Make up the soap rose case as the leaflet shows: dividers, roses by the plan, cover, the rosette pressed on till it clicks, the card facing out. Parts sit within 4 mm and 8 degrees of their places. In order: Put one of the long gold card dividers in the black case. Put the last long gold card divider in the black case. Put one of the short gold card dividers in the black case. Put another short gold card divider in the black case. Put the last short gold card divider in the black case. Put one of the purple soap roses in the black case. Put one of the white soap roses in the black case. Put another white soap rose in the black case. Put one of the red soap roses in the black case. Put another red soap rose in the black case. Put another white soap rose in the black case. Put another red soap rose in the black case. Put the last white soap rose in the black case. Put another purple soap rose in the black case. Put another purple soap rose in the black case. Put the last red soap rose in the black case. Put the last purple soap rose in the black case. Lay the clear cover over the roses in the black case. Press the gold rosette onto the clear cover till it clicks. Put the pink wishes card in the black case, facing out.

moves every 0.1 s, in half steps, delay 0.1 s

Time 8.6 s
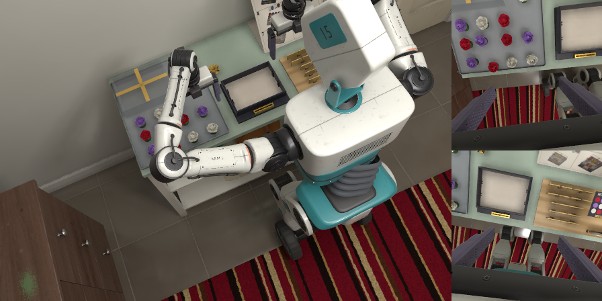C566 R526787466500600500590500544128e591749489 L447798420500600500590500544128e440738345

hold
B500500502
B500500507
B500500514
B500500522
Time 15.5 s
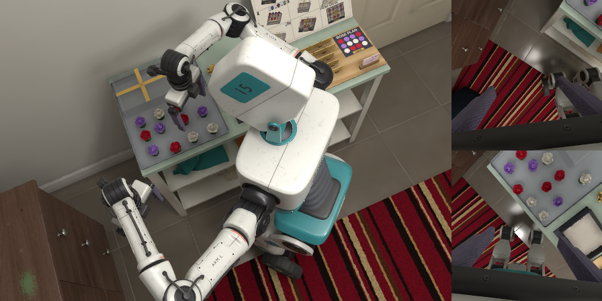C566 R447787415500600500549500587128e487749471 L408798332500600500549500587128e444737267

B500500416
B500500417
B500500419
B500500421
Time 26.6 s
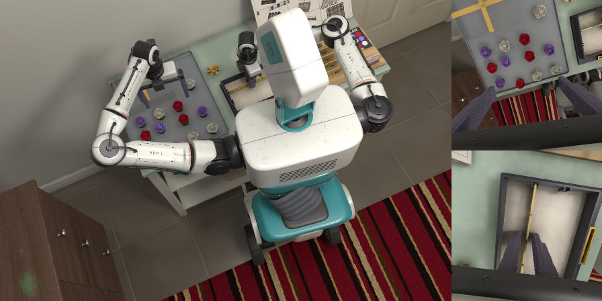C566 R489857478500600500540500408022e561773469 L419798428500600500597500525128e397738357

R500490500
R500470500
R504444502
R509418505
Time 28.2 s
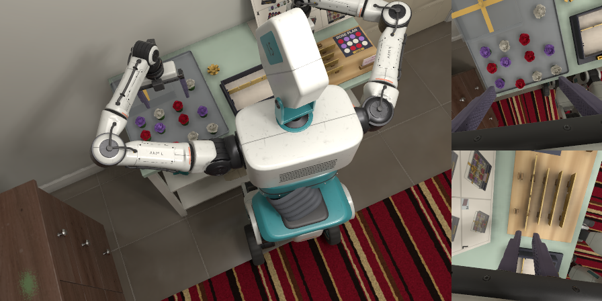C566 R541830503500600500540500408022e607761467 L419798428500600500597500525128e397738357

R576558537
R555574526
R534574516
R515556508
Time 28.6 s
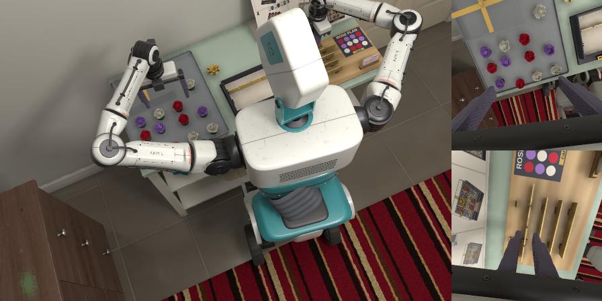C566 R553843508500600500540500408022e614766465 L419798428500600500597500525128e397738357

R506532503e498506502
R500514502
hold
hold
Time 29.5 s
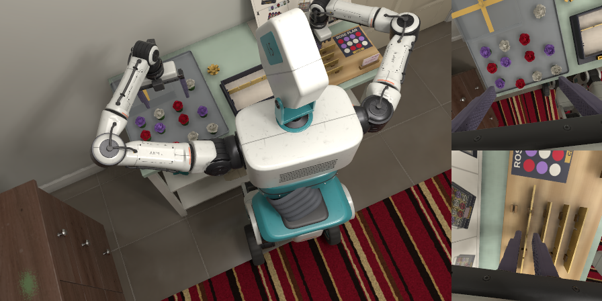C566 R554853509500600500540500408022e614771465 L419798428500600500597500525128e397738357

R500520500
hold
hold
R500500500500500500478
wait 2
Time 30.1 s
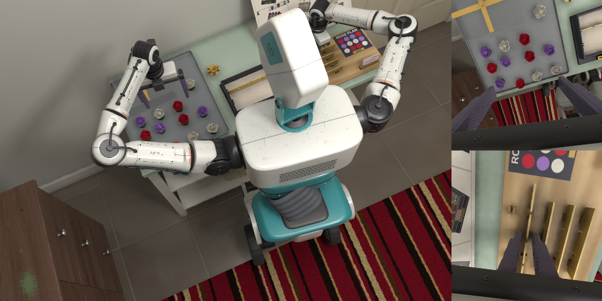C566 R554858509500600500539500408022e613773466 L419798428500600500597500525128e397738357

hold
hold
hold
hold
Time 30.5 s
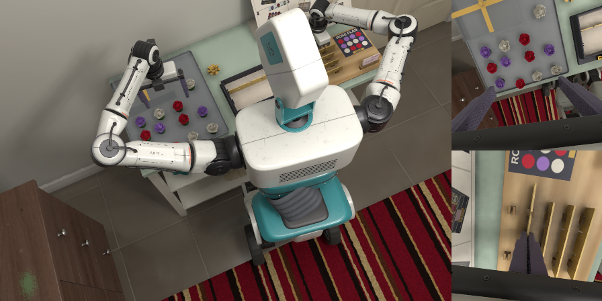C566 R554858509500600500539500408002e613773466 L419798428500600500597500525128e397738357

hold
R500480500
R498456500
R491428493
R482412484
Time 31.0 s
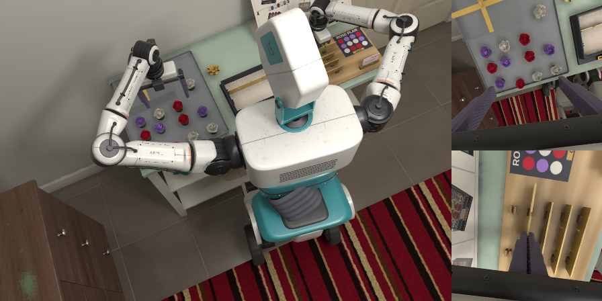C566 R553851509500600500539500408002e614769465 L419798428500600500597500525128e397738357

R459418469
R435438452
R418464440500498498500e452472515
R412484438e440478517
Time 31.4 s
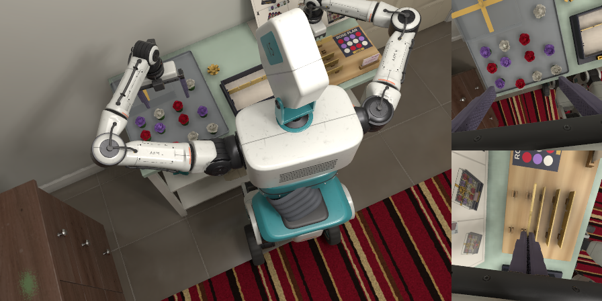C566 R545836502500600500539500408002e611764466 L419798428500600500597500525128e397738357

R411498436500500498500
R411502434500500498500
R411504434
R411506436500500500500
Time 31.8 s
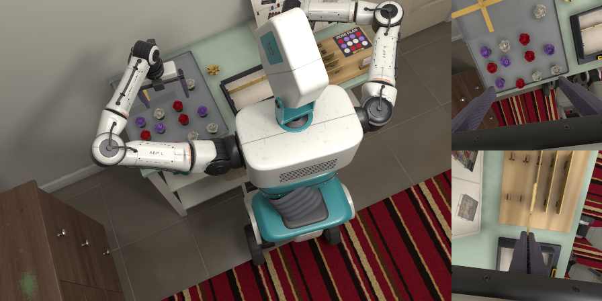C566 R526835488503600501540500408002e597760470 L419798428500600500597500525128e397738357

R409508435500500500500
R411512436500500498500
R416522440
R425530447e422506491
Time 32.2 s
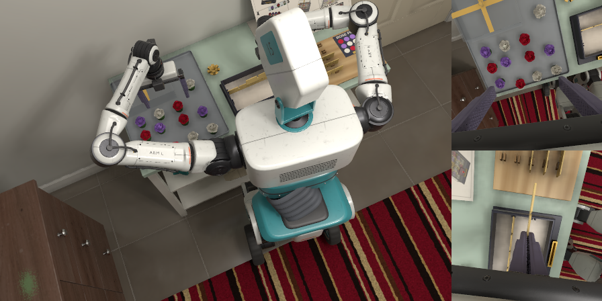C566 R506836474504600501540500408002e578761471 L419798428500600500597500525128e397738357

R450532464e447506492
R474528481502500500500e472516497
R491518493e488510499
Re498502500
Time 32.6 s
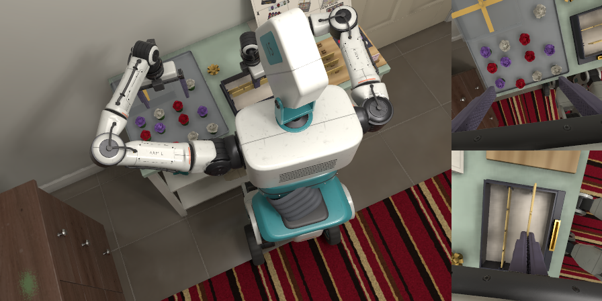C566 R494843466505600502539500408002e565763469 L419798428500600500597500525128e397738357

R500500500
hold
R500502500
R500510500
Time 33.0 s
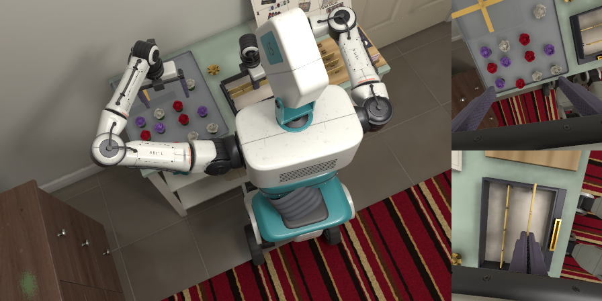C566 R494844466505600502540500408002e565763469 L419798428500600500597500525128e397738357

R500520500500498500500
R500520500
R498514500
R496510500
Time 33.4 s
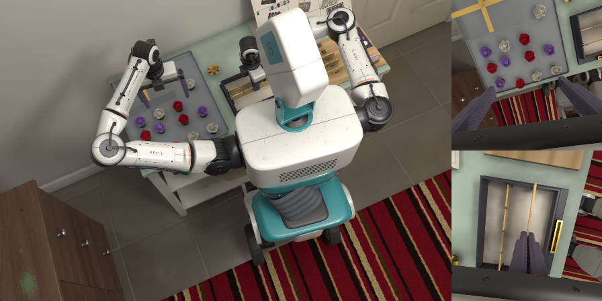C566 R494847466505600502540500408002e564765470 L419798428500600500597500525128e397738357

R494508497
R496508498500500504500
R498510500497500506500
R500516500495500506500
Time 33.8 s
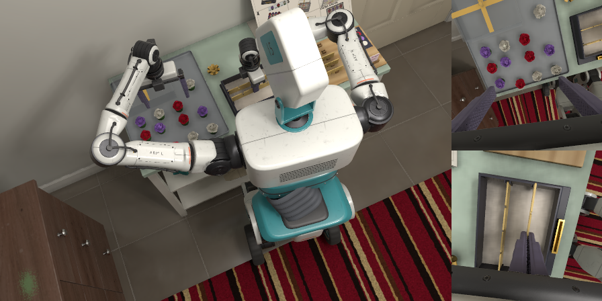C566 R493849466503600502540501408002e565767470 L419798428500600500597500525128e397738357

R500520500497500506500
R500524498
R500526500
R500524500
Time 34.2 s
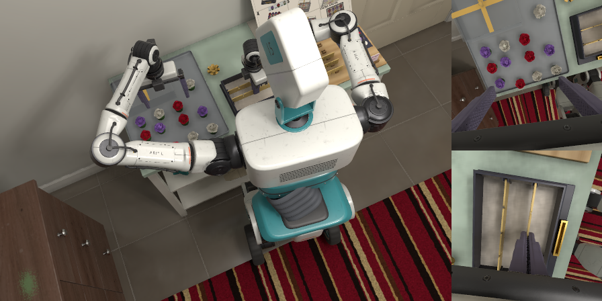C566 R493853466500600500540500408002e567769471 L419798428500600500597500525128e397738357

R502518500500500500500
R502510500
hold
hold
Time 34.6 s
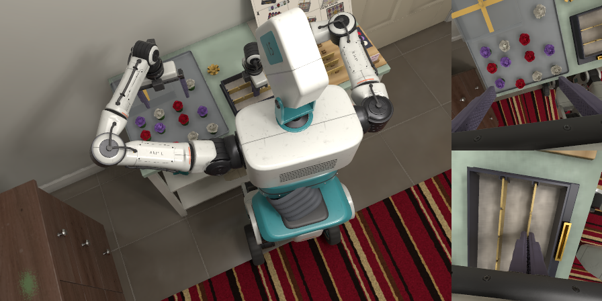C566 R493857466500600500540500408002e566771471 L419798428500600500597500525128e397738357

R500502500500500500520
hold
hold
hold
hold
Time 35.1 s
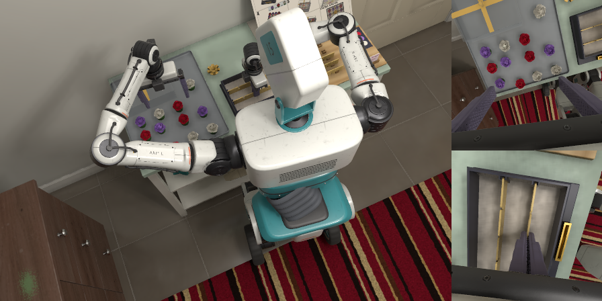C566 R494857465500600500540500408021e566771471 L419798428500600500597500525128e397738357

hold
R500488500
R500468500
R504442502
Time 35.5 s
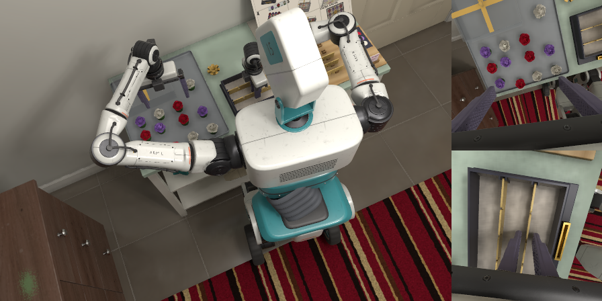C566 R494855466500600500540500408022e567771471 L419798428500600500597500525128e397738357

R509418505
R524408515
R547414525
R568430538
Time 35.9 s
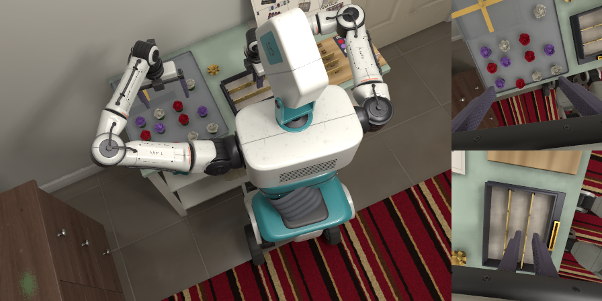C566 R499836469499600501540501408022e575760471 L419798428500600500597500525128e397738357

R581450545
R591468550
R595480553e590492490
R597490553e582498487
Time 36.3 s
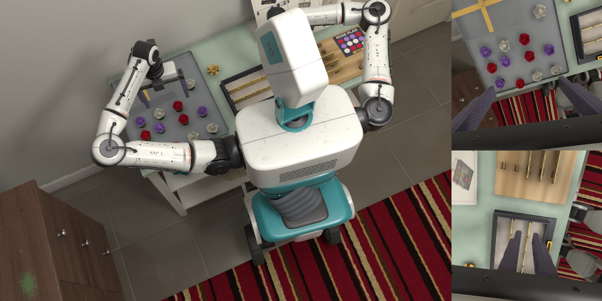C566 R519827479499600500540501408022e594757469 L419798428500600500597500525128e397738357

R597498553e578508485
R597508553e572512482
R595516553e569514480
R591528550e563520479
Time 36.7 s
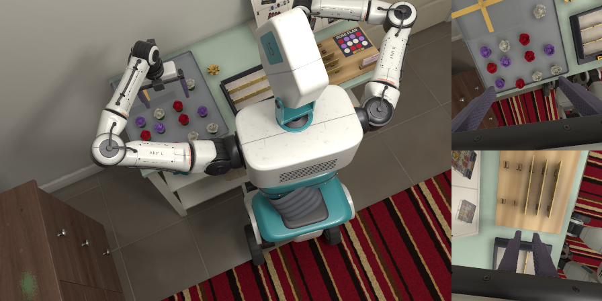C566 R540829491499600500540501408022e611760465 L419798428500600500597500525128e397738357

R587544548e555526480
R576560543e540528484
R555574532
R534572520
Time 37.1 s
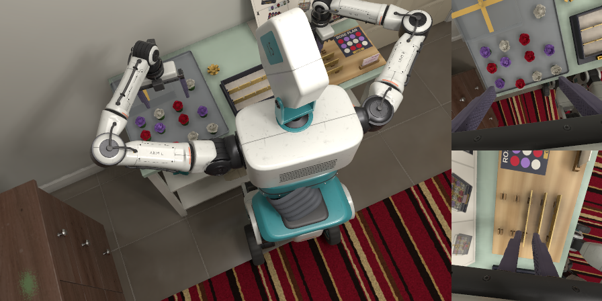C566 R555839499499600500540500408022e619764462 L419798428500600500597500525128e397738357

R515556508
R506534503
hold
hold
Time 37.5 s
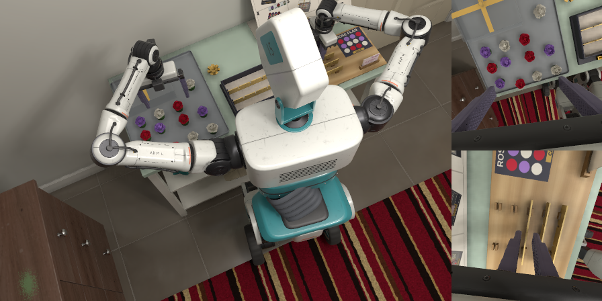C566 R558850501500600500540500408022e621770462 L419798428500600500597500525128e397738357

hold
hold
R492506497
R485516492500502500500
R487528494
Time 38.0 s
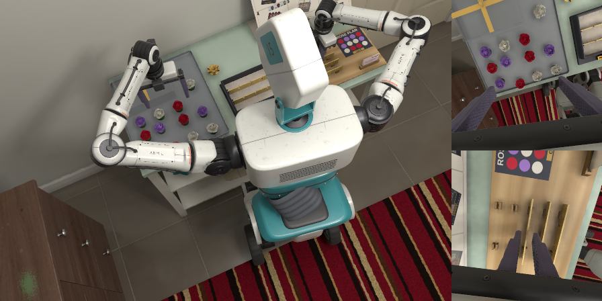C566 R556851500500600500539500408022e620770462 L419798428500600500597500525128e397738357

R494534497
R500530500
R500524500
R500514500
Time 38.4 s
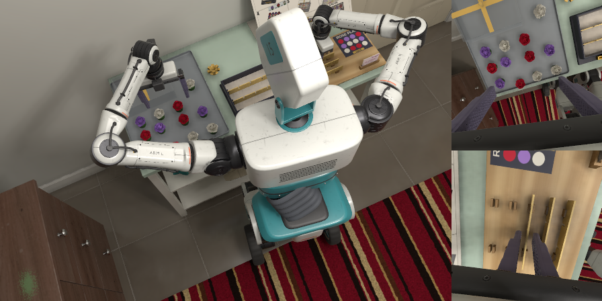C566 R556857500500600500539500408022e619772463 L419798428500600500597500525128e397738357

hold
hold
R500500500500500500478
hold
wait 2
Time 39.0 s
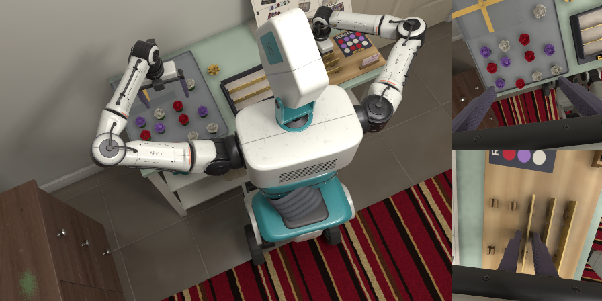C566 R556858500500600500539500408015e619773463 L419798428500600500597500525128e397738357

hold
hold
R500482500
R500460500
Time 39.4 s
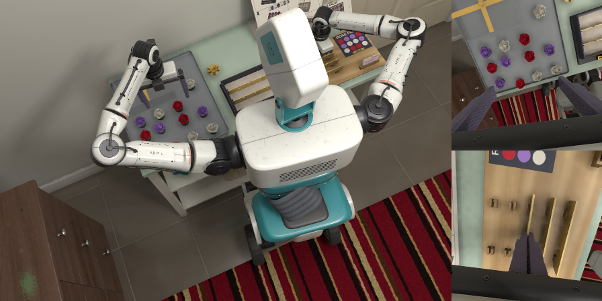C566 R556857500500600500539500408002e619773463 L419798428500600500597500525128e397738357

R500440500
R494430497498504500500
R475434489498514500500
R454448481500526498500e468466513
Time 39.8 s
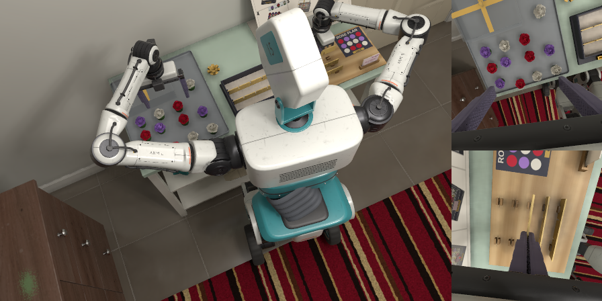C566 R555844499499600500537500407002e620769462 L419798428500600500597500525128e397738357

R440470475500534496500
R436490475500536498500
R436500475500536500500
R437500473500538500500
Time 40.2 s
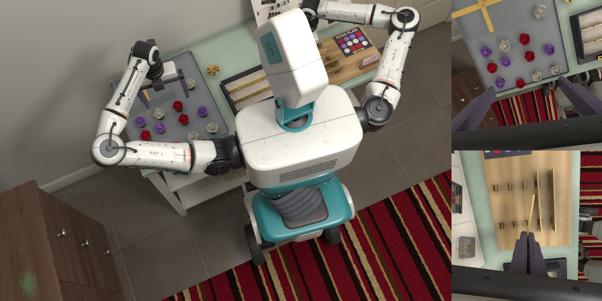C566 R540839494502600500509500400002e609764467 L419798428500600500597500525128e397738357

R437500473498538500500
R437500473498536500500
R436500475500536498500
R436500475500538498500
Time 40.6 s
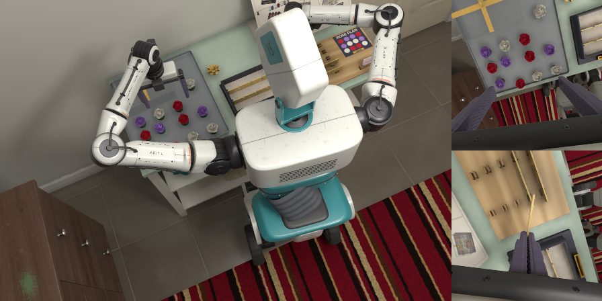C566 R526839488503600499481499402002e596763470 L419798428500600500597500525128e397738357

R437500473500538500500
R437500473500538500500
R437500473500538500500
R437500473500536498500
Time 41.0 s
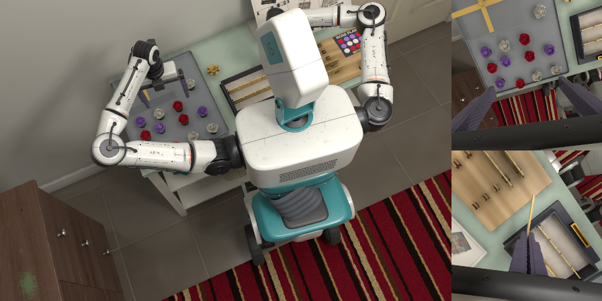C566 R512839482503600498453500412002e583763471 L419798428500600500597500525128e397738357

R436500475500536500500
R434500474498538500500e438492493
R435500473498538500500e437492491
R437498473500536498500e439500489
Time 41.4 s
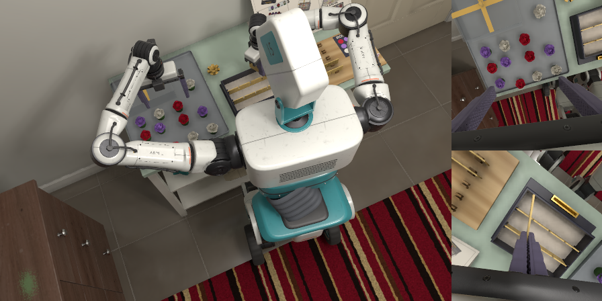C566 R500839477504600496433499426002e573762471 L419798428500600500597500525128e397738357

R437500473500536500500e441502487
R437502473500536500500
R438506475500536500500
R444514478498532500500
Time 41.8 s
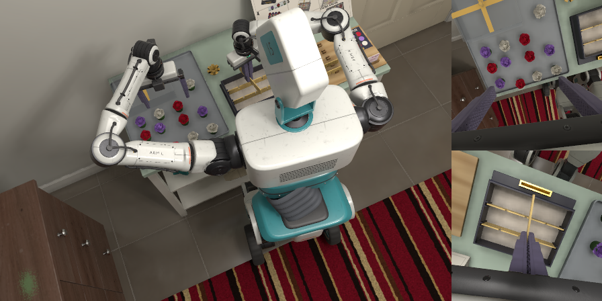C566 R484839470504600494413500450002e556762467 L419798428500600500597500525128e397738357

R462524484498522500500
R479528492500512502500
R492518497
hold
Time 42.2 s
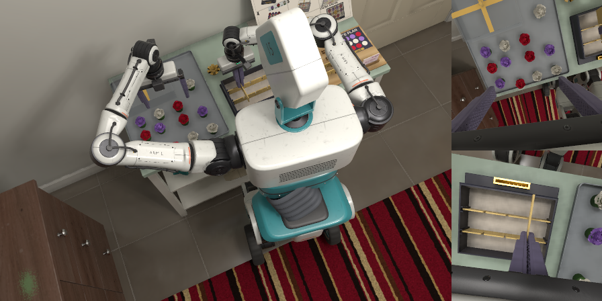C566 R478844468502600493408499460002e551765465 L419798428500600500597500525128e397738357

hold
hold
R498510500
R498520498500502498500
R500520498
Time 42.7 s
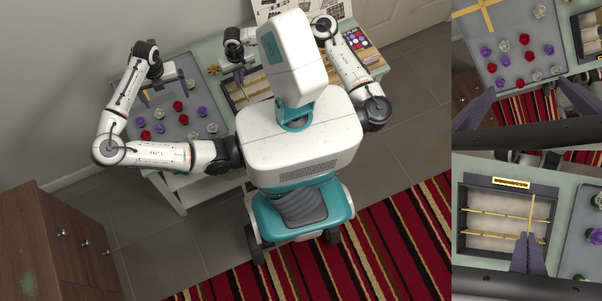C566 R478845468502600493408499460002e551766465 L419798428500600500597500525128e397738357

R500514502
R500510504
R497508506
R498508504504500502500
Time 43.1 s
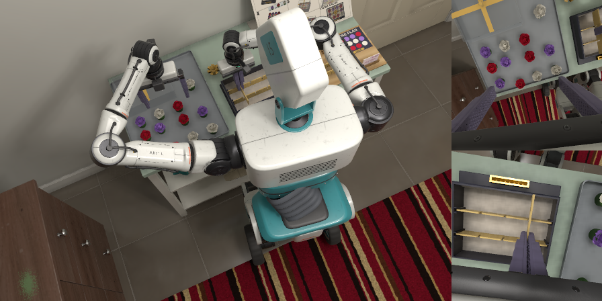C566 R478848468503600493408500461002e550768465 L419798428500600500597500525128e397738357

R500510500508500505500
R500514500509500505500
R502518500508500503500
R500524498
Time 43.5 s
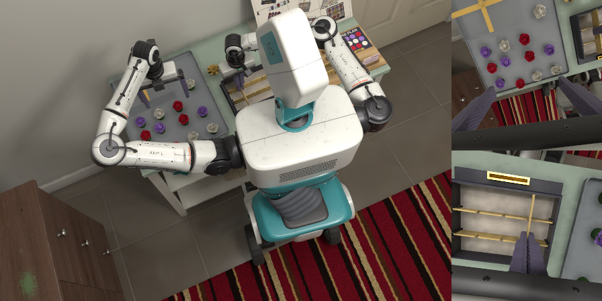C566 R478851468500600498408500461002e551768465 L419798428500600500597500525128e397738357

R500526498
R500522498
R500516500
R500510500
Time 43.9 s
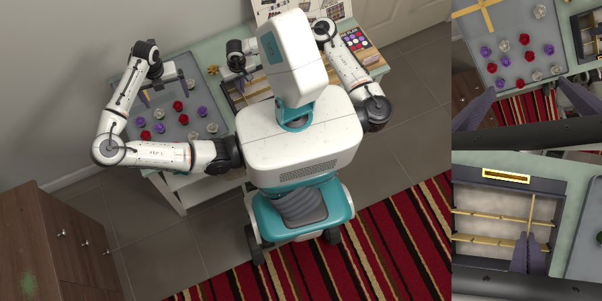C566 R478856468500600500408500461002e551770466 L419798428500600500597500525128e397738357

hold
R500502500
hold
hold
R500500500500500500520
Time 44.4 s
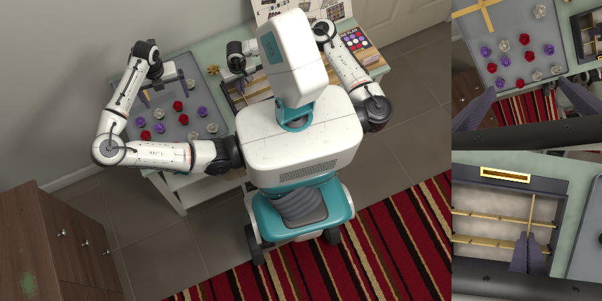C566 R478857468500600500408500461002e551770466 L419798428500600500597500525128e397738357

hold
hold
hold
R500498500
R500482498
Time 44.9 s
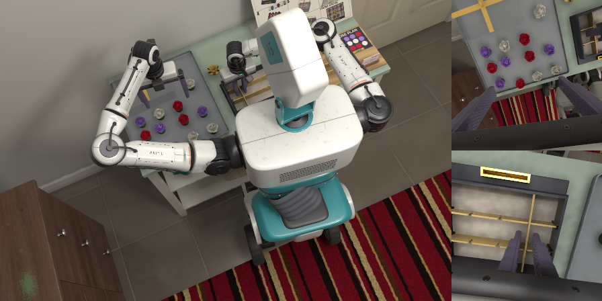C566 R478857468500600500408500461022e551770466 L419798428500600500597500525128e397738357

R500462500
R502444500500498500500
R508436501500496500500
R527438507500486500500
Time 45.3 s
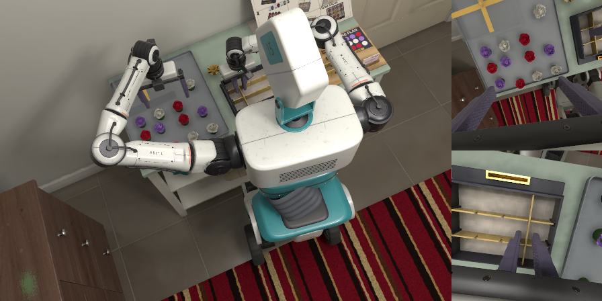C566 R478850468500600500408500460022e552766466 L419798428500600500597500525128e397738357

R549448516500474500500
R564470519500466498500
R570490522500462498500
R570500522498460500500
